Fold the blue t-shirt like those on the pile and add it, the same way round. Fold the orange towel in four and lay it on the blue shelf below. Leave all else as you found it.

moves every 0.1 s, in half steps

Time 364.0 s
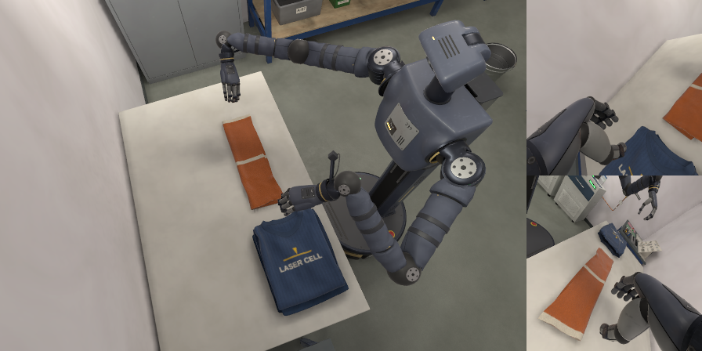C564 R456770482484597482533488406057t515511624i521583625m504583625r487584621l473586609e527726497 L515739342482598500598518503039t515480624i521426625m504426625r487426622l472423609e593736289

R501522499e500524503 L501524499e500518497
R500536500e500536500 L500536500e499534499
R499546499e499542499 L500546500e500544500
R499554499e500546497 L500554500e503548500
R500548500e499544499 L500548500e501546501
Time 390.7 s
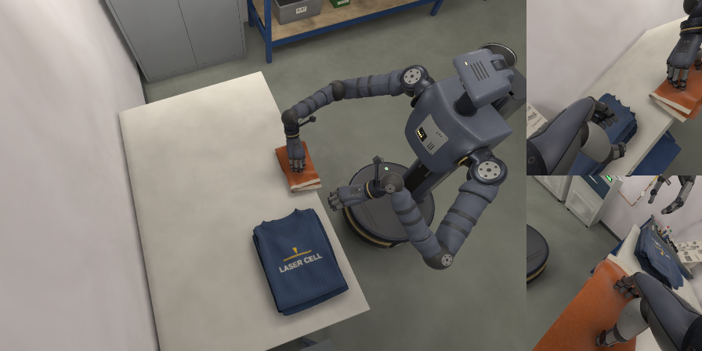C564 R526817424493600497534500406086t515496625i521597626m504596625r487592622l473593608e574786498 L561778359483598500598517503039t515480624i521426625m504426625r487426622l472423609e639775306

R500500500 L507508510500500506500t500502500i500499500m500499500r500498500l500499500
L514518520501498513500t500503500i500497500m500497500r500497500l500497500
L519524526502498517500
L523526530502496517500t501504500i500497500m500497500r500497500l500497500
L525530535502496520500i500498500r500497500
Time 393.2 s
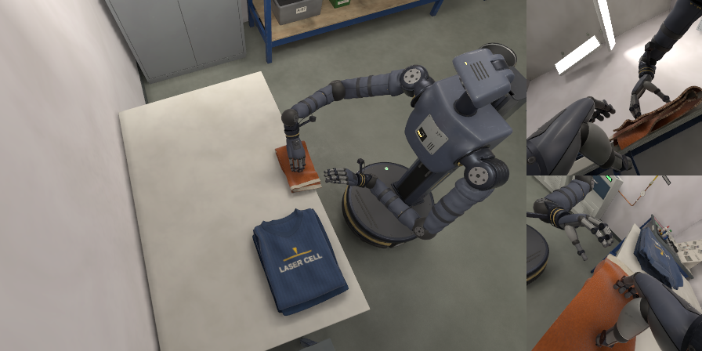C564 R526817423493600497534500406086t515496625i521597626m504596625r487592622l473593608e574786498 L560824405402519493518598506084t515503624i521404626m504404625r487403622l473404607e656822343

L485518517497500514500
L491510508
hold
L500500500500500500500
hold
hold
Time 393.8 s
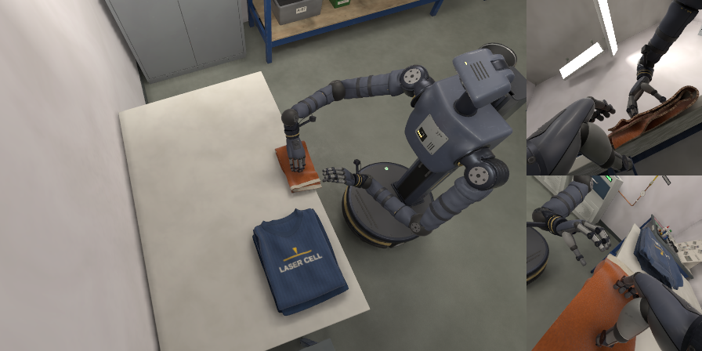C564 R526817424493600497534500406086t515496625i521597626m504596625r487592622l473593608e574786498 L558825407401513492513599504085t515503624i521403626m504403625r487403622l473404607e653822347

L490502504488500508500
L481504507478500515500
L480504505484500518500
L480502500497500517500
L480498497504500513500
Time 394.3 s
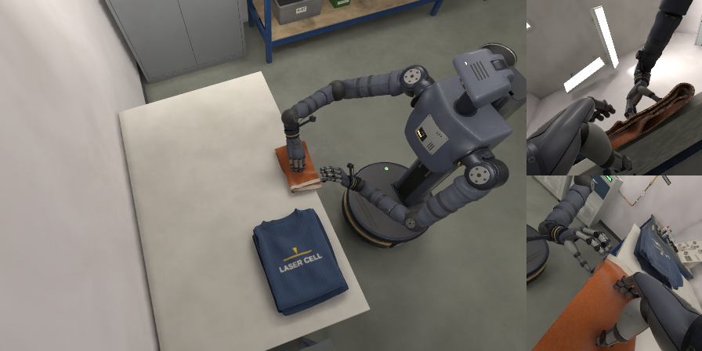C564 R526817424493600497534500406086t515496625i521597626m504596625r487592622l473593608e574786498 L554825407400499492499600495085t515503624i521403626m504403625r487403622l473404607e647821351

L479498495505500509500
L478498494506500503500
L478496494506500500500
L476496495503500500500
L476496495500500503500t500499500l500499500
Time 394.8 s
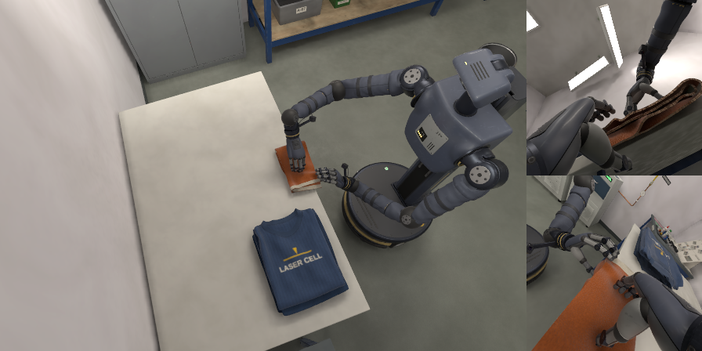C564 R526817423493600497534500406086t515496625i521597626m504596625r487592622l473593608e574786498 L548824406400496492496600499085t515503624i521403626m504403625r487403622l473404607e643819354

L479492495497500506500t500494501i500502500m500501500
L480490497497500508500t500498500m500502500r500501500
L486490497498500507500t500496500
L493490498498500504500t500500499i500501500m500502500r500502500l500501500
L497490500t500496500i500503500m500502500l500502501
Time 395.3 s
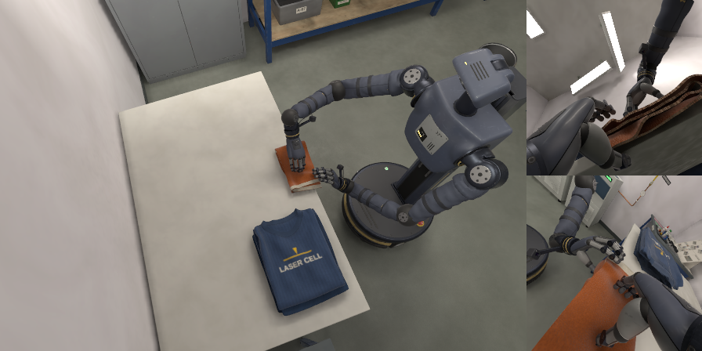C564 R526817423493600497534500406086t515496625i521597626m504596625r487592622l473593608e574786498 L544822405401490492490599497078t515499624i521406626m504406625r487405622l473404606e639817356

L501490501t500499500i500502500m500503500r500502500l499500500
L504490502t500495500m500501500r500503500l500502501
L507490502500498497500t500489500i500504500m500503500r500506500l500506502
L507490502t500492500i500503500m500502500r500506500
L506490500501500499500t500493500i500504500m500504500r500506500l500503501
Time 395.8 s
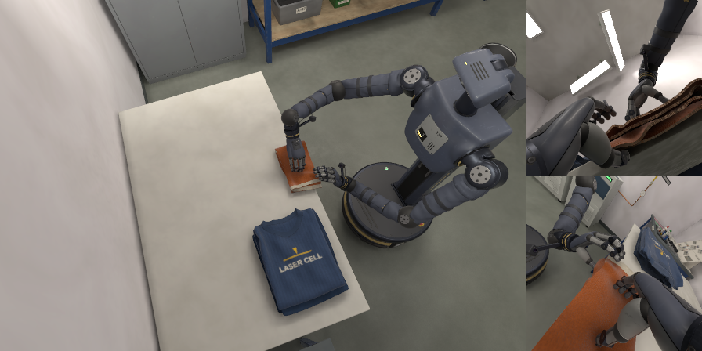C564 R526817423493600497534500406086t515496625i521597626m504596625r487592622l473593608e574786498 L545819406401492491492600497066t515491625i521411626m504409625r487412622l473413610e640818354

L504488502503502497500t500491500i500504500m500504500r500504500l499501500
L506490503502500493500t500503500i500503500r500501500l499498499
L507490502502500493500i500501500m500502500l499496499
L506490500502500496500t500504500i500502500m500503500r500501500l499497499
L503490500502500496500
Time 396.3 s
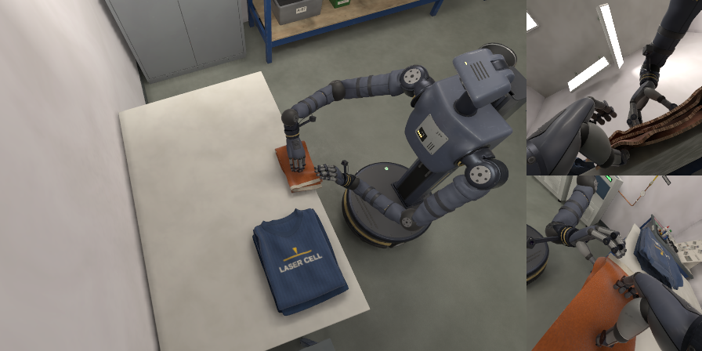C564 R526817423493600497534500406086t515496625i521597626m504596625r487592622l473593608e574786498 L547816406400497491497600499062t515491625i521415626m504414625r487414622l472412610e642818351

L503492500502500496500t500498500i500503500m500503500r500502500l500501500
L503494500500500497500t500494500m500501500r500505500l500505500
L500494500499500499500t500497500i500502500m500503500r500503500l500502500
L496494498496500496500t500495500i500503500r500505500l500505499
L493494498496500490500t501488498i500507499m500505499r500505500l500505499
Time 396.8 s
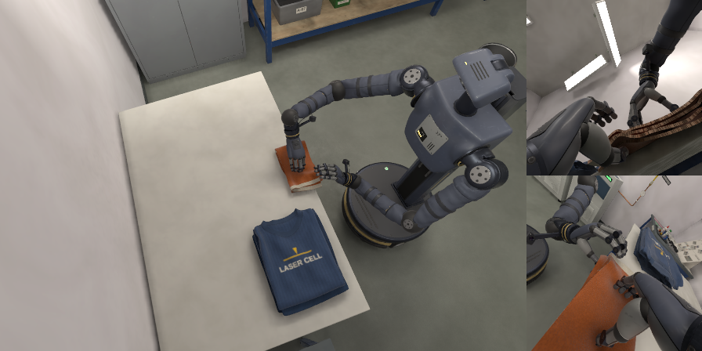C564 R526817424493600497534500406086t515496625i521597626m504596625r487592622l473593608e574786498 L546814406400501491501600497052t515486625i521419626m504418625r487420622l472418609e643818349

L492494497503500489500t500497500i500502500m500501500
L492496494509500489500t500492499i500505500m500504500r500505500l500504500
L492496494510500490500t499504500i500499500m500502500r500498500l500498500
L493496496507500493500t499503500i500501500m500502500r500498500l500498500
L492498497504500493500m500501500
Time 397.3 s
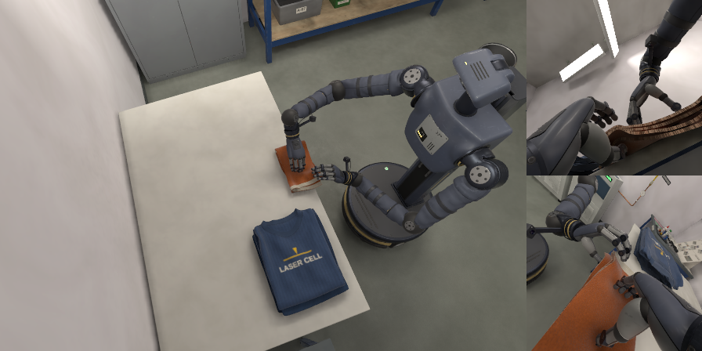C564 R526817423493600497534500406086t515496625i521597626m504596625r487592622l473593608e574786498 L544814405401510492510599504046t515483624i521422625m504422625r487422622l472420609e644818348

L492498497503500492500t500501500i500499500m499500500r500502500l500502500
L492498497503500492500t500495500i500502500m500501500r500505500l500505500
L490500496503500492500t500498500m500502500r500502500l500502500e494496494
L490500496503500492500t500494500i500504500r500504499l500504500
L489500497503500492500t500501500i500501500r500499499l500499500
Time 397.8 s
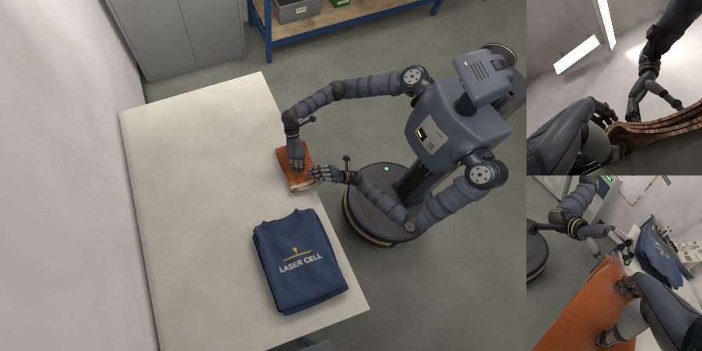C564 R526817423493600497534500406086t515496625i521597626m504596625r487592622l473593608e574786498 L542814404402519492518598507040t515479624i521425625m504424625r487426621l472425609e644818347

hold
Lr500498500
hold
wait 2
L500500500500500497500t500498500i500502500m500503500r500502500l500502500
L500502500502500496500t501494500i500503500m500501500r500505500l500505500
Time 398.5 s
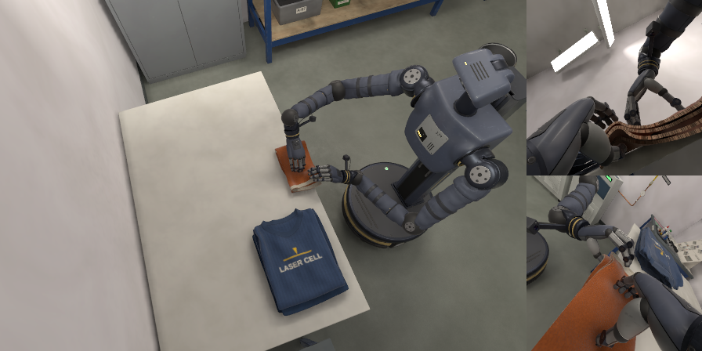C564 R526817423493600497534500406086t515496625i521597626m504596625r487592622l473593608e574786498 L541814404403521492521598507040t515481624i521426625m504426625r487426621l472424609e644818347

L499502499502500496500t500497500i500503500m500503500r500503500l500503500
L499502499502500496500t500494500i500504500r500505500l500505500
L499504499503500494500t501483496i500509498m500506499r500504500l500504500
L500504500503500494500t500497500i500505500m500505500
L500504500502500496500t500501501
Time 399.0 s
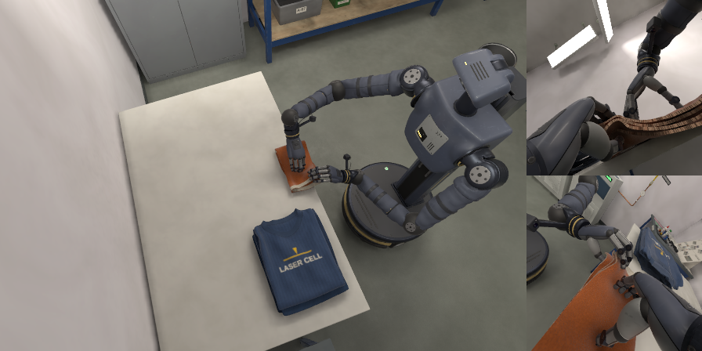C564 R526817423493600497534500406086t515496625i521597626m504596625r487592622l473593608e574786498 L541815404404526493525596509023t515471623i521434625m504432625r487432621l472430609e644818347

L500504500502500496500t500496500i500502500m500501500r500504500l500504500
L499504499502500496500t502477493i500511497m500505498r500505500l500505500
L499504499500500494500t504465485i499518494m500510497
L500504500502500493500i499516494m500509497r500503500l500503500
L500502500503500494500m500507498r500503500l500503500
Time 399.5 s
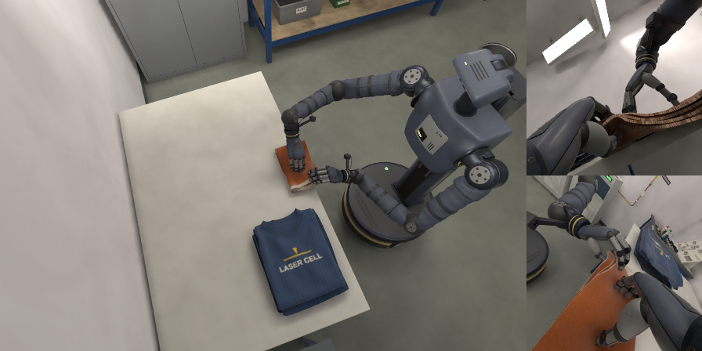C564 R526817423493600497534500406086t515496625i521597626m504596625r487592622l473593608e574786498 L541816404405531493530595511007t516460621i520439624m504438623r487438621l472436609e645819347

L500502500502500496500t503475487i500517494m500507498r500503500l500503500
L500504500502500496500r500503500l500503500
Lt503476488r500503500
Lt502478490i500516495m501506498l500502500
Lt502476488i499517494m501507498r500502500
Lt503473486i499519493m500508497r500502500
Lt503472486m500508497l500501500
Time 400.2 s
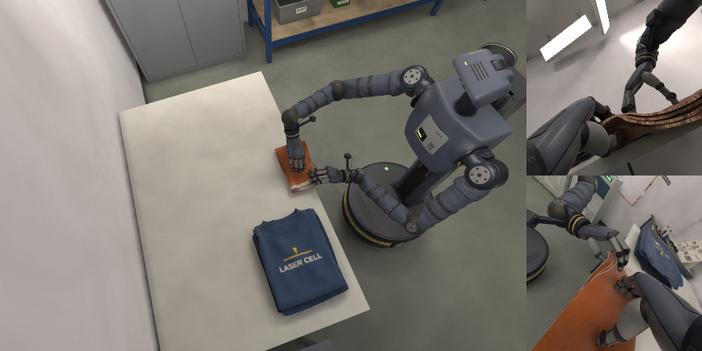C564 R526817423493600497534500406086t515496625i521597626m504596625r487592622l473593608e574786498 L541817404406533493532594512006t516460622i521439625m504439624r487442622l472440609e646819347

Li500519493
Lt503471485i499520493m501508497r500502500l500501500
Lm501509497l501502500
hold
Lt503470485i500521492m500509497r500502500
Lt504469484l500501500
hold
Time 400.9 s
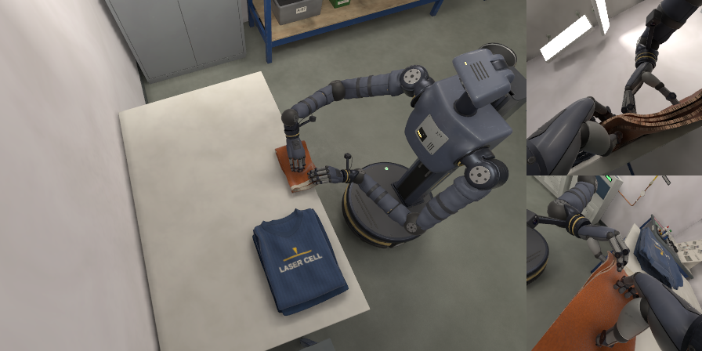C564 R526817423493600497534500406086t515496625i521597626m504596625r487592622l473593608e574786498 L541817404406533493532594512005t517460623i521440625m504440625r487444622l473443609e646819347

Lt503468483i498522491m500510496r501503499l500501500
R500502500 Ll500501500
R499494501500502500500
R500486503499504499500 Lm501510496
R500480506497504500500
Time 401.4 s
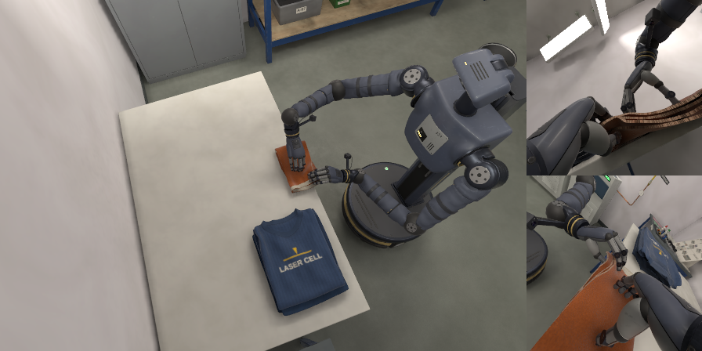C564 R526815424494600497532499405085t515496625i521598626m504596625r487592622l473593608e574786498 L541817404406533493532594512005t514460623i516440625m504441625r488445622l473444609e646819347

R501476507497504500500 Ll500501500
R501474507499506499500t500498500i500501500m500503500r500507500l499507497
R503472509499506499500 L500500500
R504474510496508498500
R504478513493510498500
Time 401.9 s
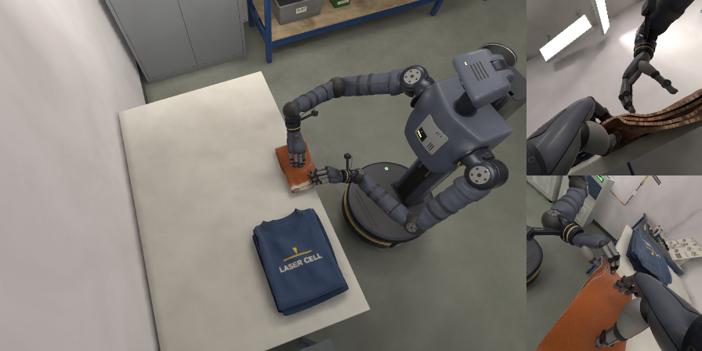C564 R526808426494600495527496404089t515494625i521599626m504599625r487599622l472599605e574785502 L541817404406533493532594512005t514460623i516440625m504441625r488445622l473445609e646819347

R507484516492514497500
R508486520489516497500
R514486526486520497500
R519486532483524497500
R518490530483522497500t500504501i500498500m500498500
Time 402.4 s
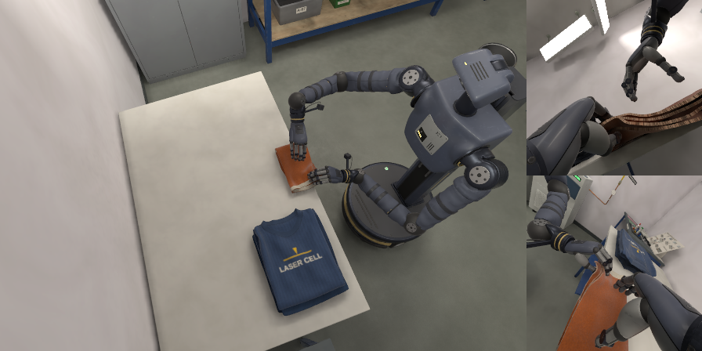C564 R530804432495599484509484402089t515494625i521599626m504599625r487599622l472599605e581787513 L541817404406533494532594512005t514460623i516440625m504441625r488445622l473445609e646819347

R515494524486518497500t500499500i500501500m501500500
R514496520487516498500t500503500i500499500m500499500
R514496520487516498500t500499499i500501500m500501500l500499500
R515496522486516500500t500502500i500498500m500499500
R515496522486516500500t500498500i500501500m500499500r501499500
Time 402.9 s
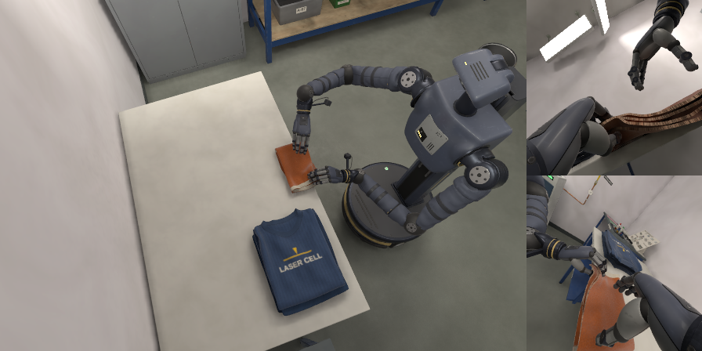C564 R533803438493596472493471405087t515496625i521598626m504598625r487599622l472598605e591789525 L541817404406533494532594512005t514460623i516440625m504441625r488445622l473445609e646819347

R516496520484518498500t500499500i500500499m499500500
R516496520483518500500i500501500m499500500r500499500
R516498520483518500500t500505500i500498500m500499500
R515500519482518501500t500501500i500499500m501500500
R514500517483520502500t500502500i500497500m501499500e550492538
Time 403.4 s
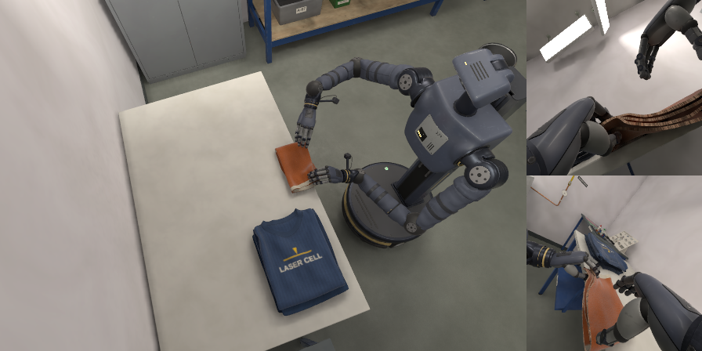C564 R538802443487590458477456413083t515498625i521597626m504597625r487598622l472598605e603789536 L541817404406533494532594511005t514460623i516440625m504441625r488445622l473445609e646819347

R515500516483520502500t500498499i501500500m501500500l501498501
R515504513482518504500i500501500m500501500
R514506512480518505500i500501500m499500500l501498501
R511506512480518505500
R512506510483518505500m500499500r500499500
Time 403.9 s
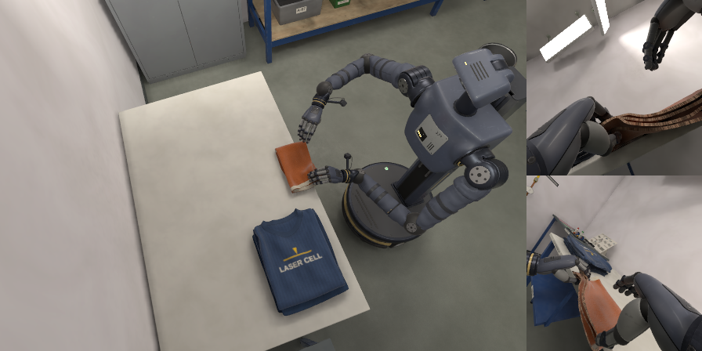C564 R541802446475580446464441428086t515497624i521597625m504597625r487598622l473596606e618791542 L541817404406533494532594512005t514460623i516440625m504441625r488445622l473445609e646819347

R514510512483518508500
R514512512483518508500
R512514510481518507500
R514514509481518509500t500501500i500499500
R513516507483516511500
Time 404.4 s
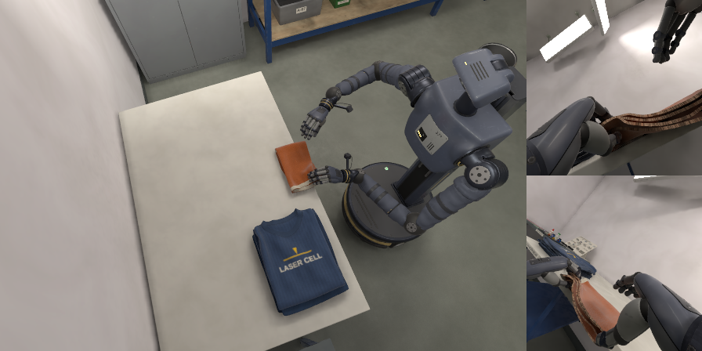C564 R544805449459568439458427446085t515497624i521597625m504597625r487597622l473596606e635801539 L541817404406533493532594511005t514460623i516440625m504441625r488445622l473445609e646819347

R513518507484516510500i500499500r500499500
R511518509484516510500
R510518507484514510500
R510518504487512510500
R508518503487512510500m500499500l500499501
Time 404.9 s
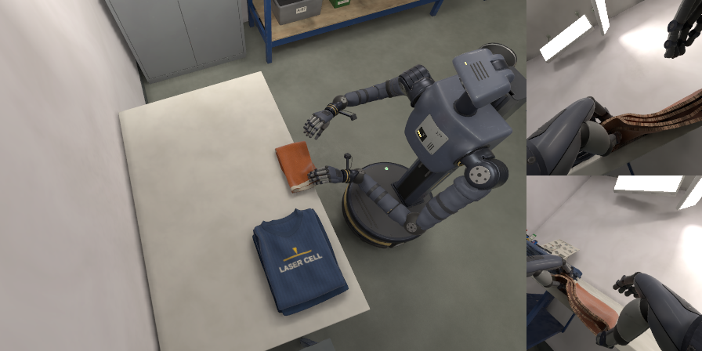C564 R546809451445554437459416464084t516497624i521596626m504597625r487597622l473596606e652816522 L541817404406533493532594512005t514460623i516440625m504441625r488445622l473445609e646819347

R508518503487512510500
R506518503487512512500t499501500i500499500r500499500l499500500
R504522502486512514500e538530409
R503524500485514517500t500501500m500499500e530524410
R501524499487512518500l500501500e522518418
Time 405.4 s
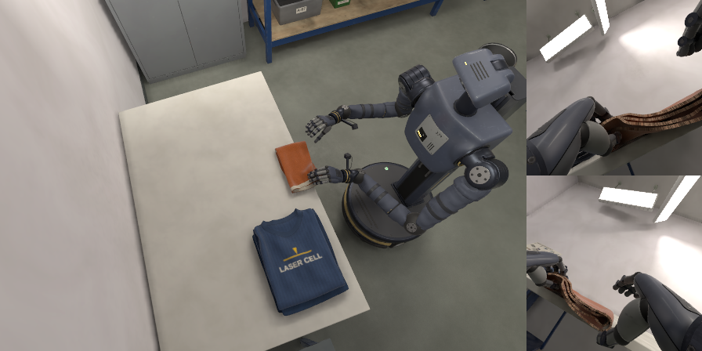C564 R547814452431538438467408480082t515498624i521595626m504596625r487596622l472596607e664826497 L541817404406533493532594512005t514460623i516440625m504441625r488445622l473445609e646819347

R499522496488510517500l501500500e509512434
R496522496490508515500e500510448
R496522493493506515500e494508456
R493518490494504514500e490508463
R492516491495504513500r500499500e485506470
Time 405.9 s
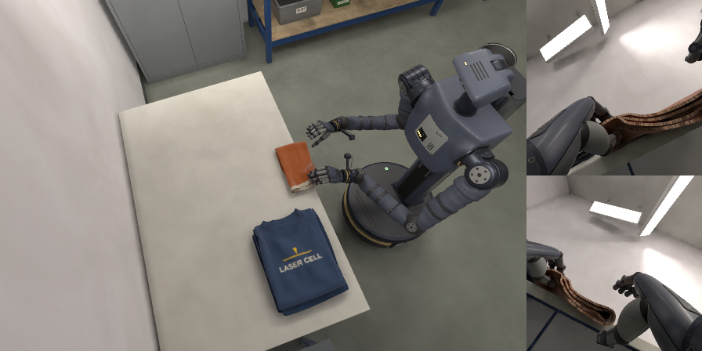C564 R546819450422521440480402491081t515499624i521595626m504595625r487596622l473596607e664829483 L541817404406533493532594512005t514460623i516440625m504441625r488445622l473445609e646819347

R489516491494504511500e484506477
R490516490496504510500e485504481
R490512490496504510500e485504484
R493510493496504507500e486502488
R496506496498502504500
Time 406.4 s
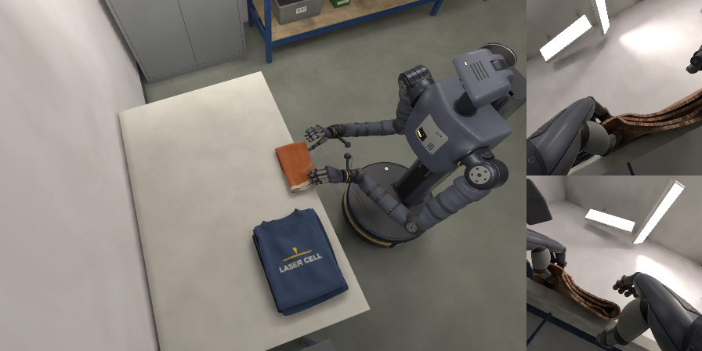C564 R543823448419511443490401497081t515499624i521595626m504595625r487595622l473596607e660830477 L541817404406533493532594512005t514460623i516440625m504441625r488445622l473445609e646819347

hold
R500500500
hold
R499500499
R489500491499500501500e488502508
R478500485t500501500i500499500m500499500e476504515
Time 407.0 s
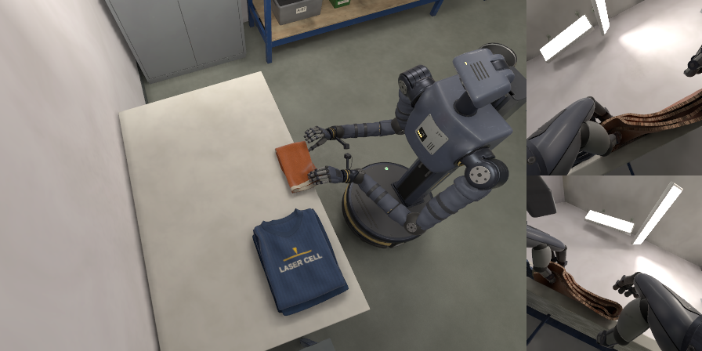C564 R542823446418509443491400497081t515499624i521595626m504595625r487595622l473596607e659830478 L541817404406533493532594512005t514460623i516440625m504441625r488445622l473445609e646819347

R474500484500500503500e471504513
R475498485500500503500t500502500i500501500r500499500l499499500e472504505
R478496485t500501500i500499500m500499500e476504495
R481494485499500501500t500501500i500501500r500499500l500499501e479504492
R483496488i500498500m500499500r500499500l501498501
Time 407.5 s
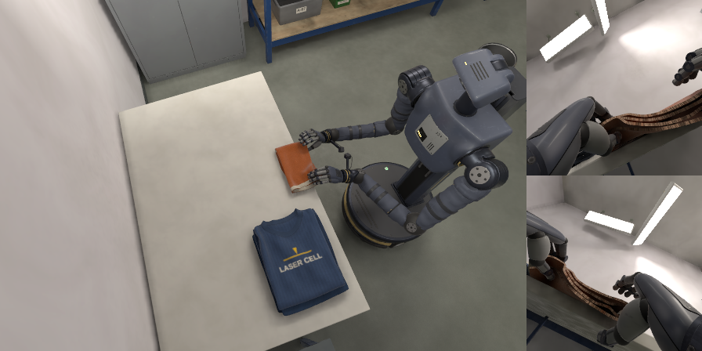C564 R535822442418507443493400498078t515501624i521595626m504594625r488594622l472595607e652831478 L541817404406533493532594512005t514460623i516440625m504441625r488445622l473445609e646819347

R483496491t500501500i500501500r500499500l500499501
R487496493i500498500m500499500r500499500
R492494494t500502500i500497500m500497500r500498500l500499500
R493494496t500506501i500498500m500499500r500498500
R493492496t500503500i500498500m500497500r500497500l500498501
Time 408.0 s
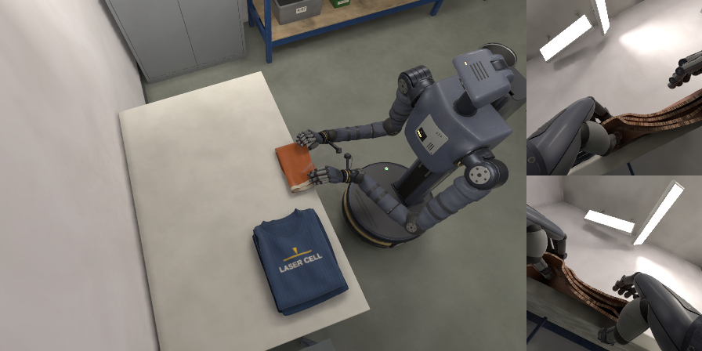C564 R532821441418507443493400498072t515505625i521592626m504591625r488592622l472592608e649831477 L541817404406533493532594512005t514460623i516440625m504441625r488445622l473445609e646819347

R494492497t500506500i500498500m500499500r500497500
R496490496501500499500t500513500i500493501m500496500r500496500l500496501
R497490497t500501500i501500500m500499500
R499492499t500509500i500495500m500496500r500495500l500495500
R499492499500500497500t501517497i500490499m500493499r500495500l500496500
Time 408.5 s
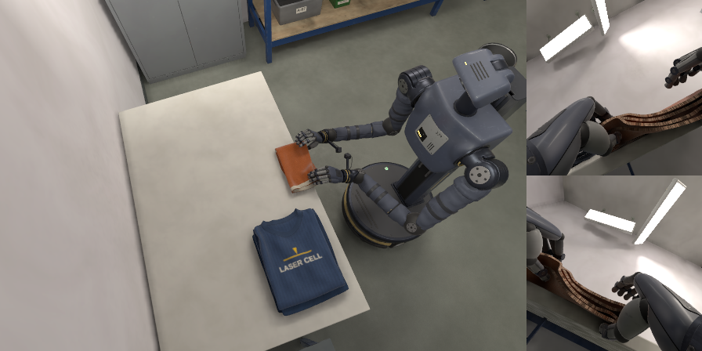C564 R531818440418509443491400497058t516513625i521586626m504587625r488585622l472586609e648831478 L541817404406533493532594512005t514460623i516440625m504441625r488445622l473445609e646819347

R499490499502500496500t501521497i499488499m500493499
R499490499502500496500t501526494i500485498m500489499r500493500l500495500
R497492500502500496500t498488502i500501500m500497501r500496500l500497500
R497492500502500496500t498482503r500498500
R500494500503500494500t499484503i500504501m500500501r500498500l500498500
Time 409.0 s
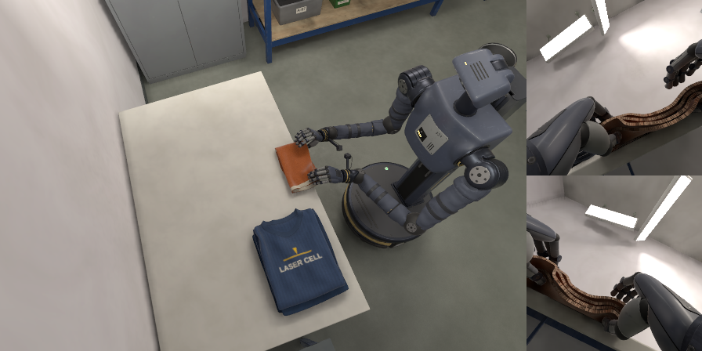C564 R531816440419513443487401496043t515521624i521578625m504579625r488579622l472581609e649831480 L541817404406533493532594512005t514460623i516440625m504441625r488445622l473445609e646819347

R500496500503500494500
R499498499502500493500t500498500i500496500m500496500r500496500l500496500
R496498498502500493500t500504500i500498500m500499500r500494500l500494500
R496496498503500492500t501510498i500496499m500498499
R497496500503500492500t501518496i500492499m500496499l500497500
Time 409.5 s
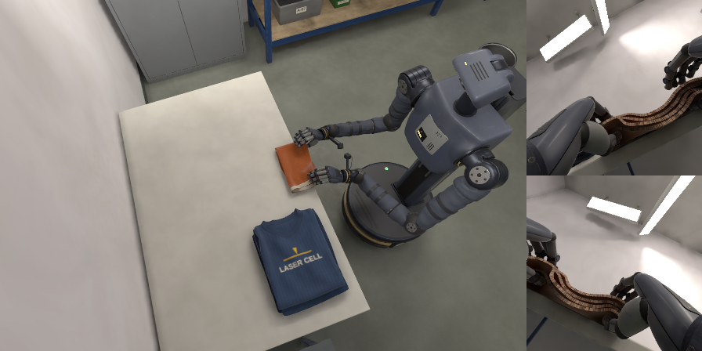C564 R530815440420520444480402493033t516526623i521574625m504575625r488572622l472574609e649831484 L541817404406533493532594512005t514460623i516440625m504441625r488445622l473445609e646819347

R499496499502500493500t501520495i500490499m500494499r500498500l500498500
R497498497502500493500t499494502i500499501m500498501
R496500498504500493500t499496502i500499500m500499500r500495500l500495500
R497500500503500494500t501509497i500492498m500496499r500495500l500495500
R497500500503500494500t503527490i500485496m500492498
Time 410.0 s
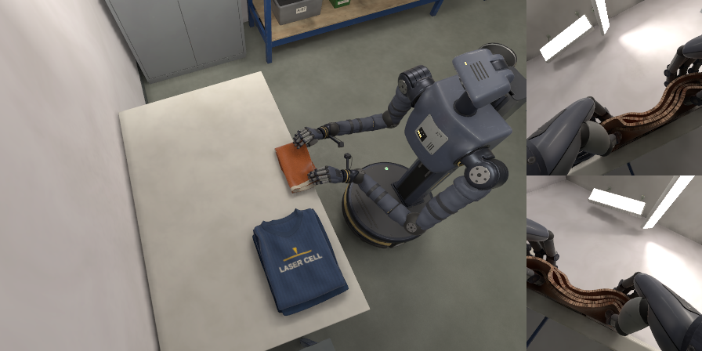C564 R529816439422527444474404491013t516538621i521563624m504569624r488567622l472569609e648830488 L541817404406533493532594512005t514460623i516440625m504441625r488445622l473445609e646819347

R497502500503500494500t503528488i499485496m500491498r500497500l500498500
R499502499500500494500i499487496m500493498r500497500l500497500
R499502499500500494500t502521489i499485495m500494498r500497500l500496500
R499502499502500496500t503522489i500484495m500493498r500497500l500496500
R500504500502500496500t503523488i500483494
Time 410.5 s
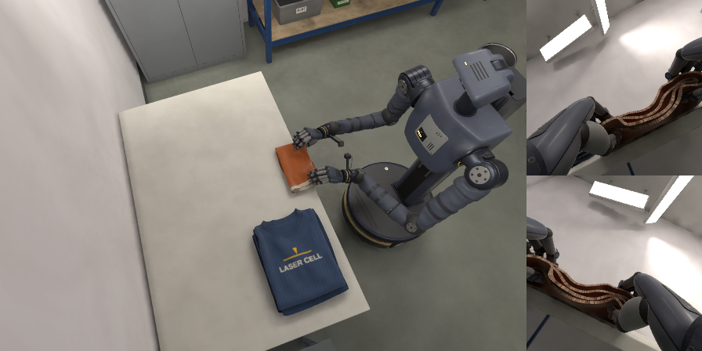C564 R529816439423531444469405489006t516543621i521563624m504565624r488563622l472564609e647830491 L541817404406533493532594512005t514460623i516440625m504441625r488445622l473445609e646819347

R500504500502500496500m500492498r500498500l500498500
Rt503523489r500498500
Rt502521490i499484495r500498500l500499500
Rt502519491m501493498l500499500
Rt503524487i499481493m501491497r500498500l500499500
Rt503525486i500480493l500498500
Rt503526486m500491497
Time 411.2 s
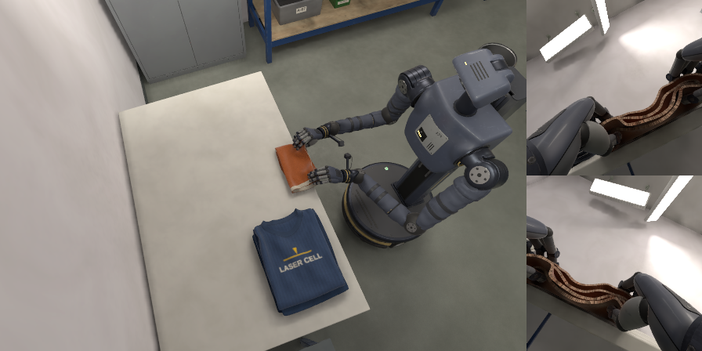C564 R529817439423533445468406489005t516543621i521563625m504564624r488560622l472561609e647830493 L541817404406533493532594512005t514460623i516440625m504441625r488445622l473445609e646819347

hold
Rm500490497r500499500
Ri498480492r500498500
Rt503527485l501499500
Rm501490496
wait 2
R500496500 L500496500
R500490500501500499500 L500490500
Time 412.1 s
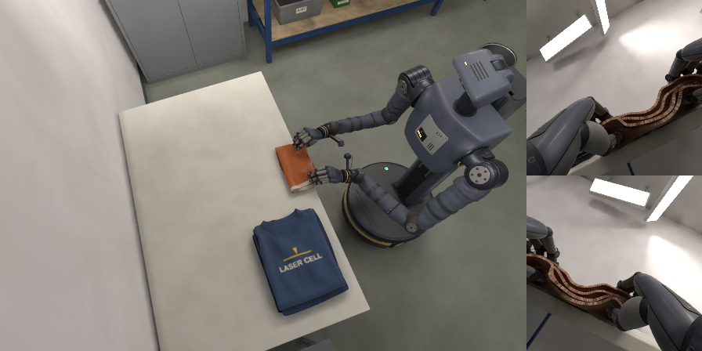C564 R529817439423533445468406489005t518543621i523562625m504563625r488558622l473559609e647830493 L541817404406533493532594512005t514460623i516440625m504441625r488445622l473445609e646819347

R500486500 L503486500
R503486500 L503486500501500499500
R504486502 L503486500
R504486502 L506484500
R507482502501500499500 L507484502
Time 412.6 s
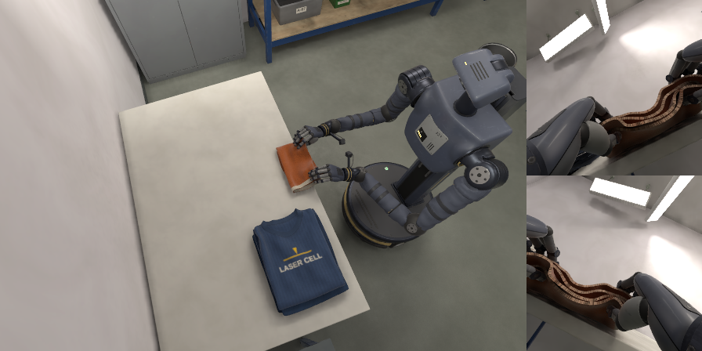C564 R529813439424534445467406488005t518543622i523562625m504563625r488558622l473559609e647829496 L542813404406534494533594512005t514460623i516440625m504441625r488445622l473445609e646819347

R507482502 L510482502
R510482502 L510482502500500497500
R511482500 L511482500
R513482502501500499500 L513482502
R516484502 L517482503
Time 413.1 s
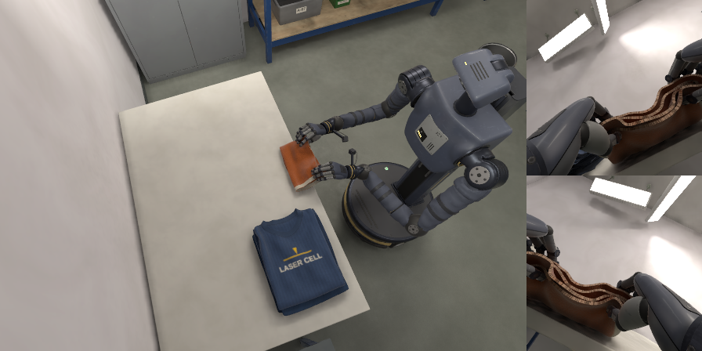C564 R532808440424535445466407487005t518543622i523562625m504563625r488558622l473559609e647827502 L545808404407535494534593512005t514460623i516440625m504441625r488445622l473445609e647819346

R521482502 L524482502501500499500
R528480501 L530482499e512500489
R535482497 L537482498e514500486
R540482495501500499500 L541482497e520504486
R543484495500500497500 L541484494e523506486
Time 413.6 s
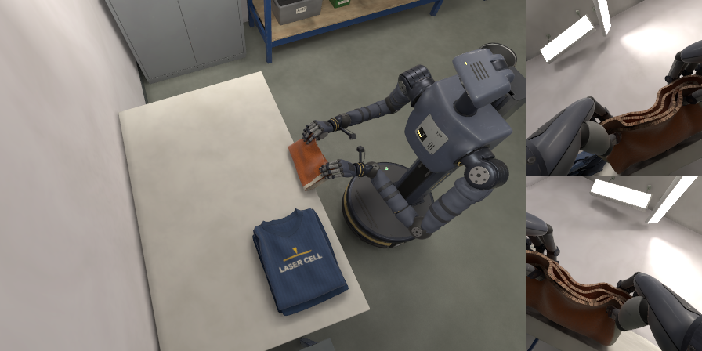C564 R540803440424536446465407487005t518543622i523562625m504563625r488558622l473559609e652824507 L554803404407536494535593513005t514460623i516440625m504441625r488445622l473445609e651820343

R543486493 L541486491501500499500e524506485
R541490488 L541490488e526504484
R539492485 L537492487e524502482
R536494482 L536494482e525500479
R533496477 L534496478e528498474
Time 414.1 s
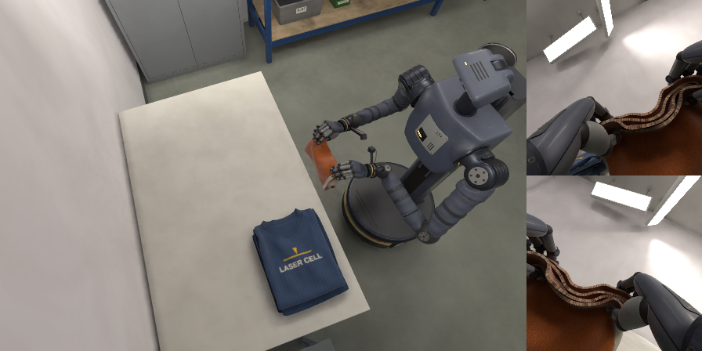C564 R552801436424536446465407487005t518543622i523562625m504563625r488558622l473559609e661823508 L564801401407536494535593513005t514460623i516440625m504441625r488445622l473445609e658821338

R533496471 L535496473e529494470
R535496467 L535496467
R535498464 L533498463
R533498463 L532498461
R532498461 L531498463
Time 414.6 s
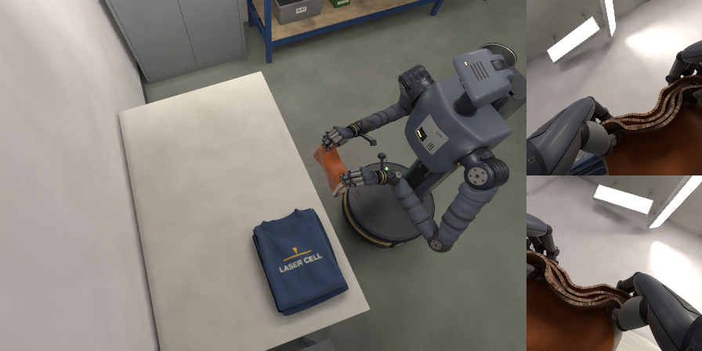C564 R561800427424536446465407487005t518543622i523562625m504563625r488558622l473559609e669823501 L574800392407536494535593513005t514460623i516440625m504441625r488445622l473445609e668818328

R529500461 L529498464r500502500
R526500464 L526498464e526480464
R525498465 L524500464500498500500
R521498469 L521500469
R518500475 L518500475
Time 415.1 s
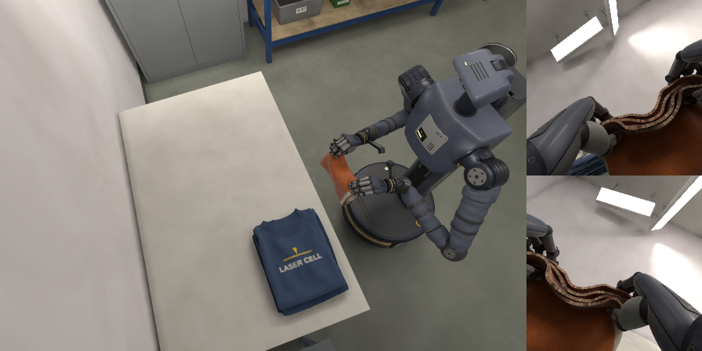C564 R568800417424536446465407487005t518543622i523562625m504563625r488558622l473559609e675824492 L581800382407536494535593513005t514461623i516440625m504441625r488446622l473445609e676813319

R510500485 L510500485
R503500494
hold
hold
hold
